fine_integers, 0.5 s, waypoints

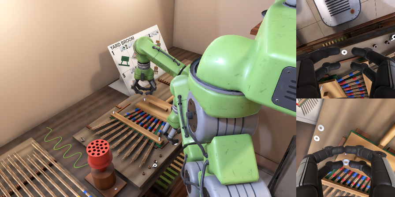R 582 -142 86, 0 0 -100, -86 -50 0, 0, tips 18 -8 130, 18 5 130, -18 14 130, -18 -13 131. L 288 -2 69, 1 0 -100, 34 94 0, 21, tips 18 19 131, 18 -19 131, -18 -19 131, -18 19 131. Base. Camera -34 554 748, 52 -61 -60, -77 -64 -2
58193,-14236,8621,-27238,15631,-65,0,1847,-837,13030,1842,464,13028,-1842,1387,13049,-1842,-1326,13052,28791,-204,6883,5396,30884,53,2134,1845,1876,13094,1842,-1858,13065,-1842,-1859,13064,-1842,1870,13077,0,0,0

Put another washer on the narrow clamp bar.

58206,-14246,8610,-27234,15637,-65,0,1847,-670,12993,1842,238,12902,-1842,1092,12925,-1842,-1029,12924,28574,-326,3006,5393,30917,23,2160,1845,1863,13111,1842,-1885,13078,-1842,-1886,13077,-1842,1897,13089,9,-5,0
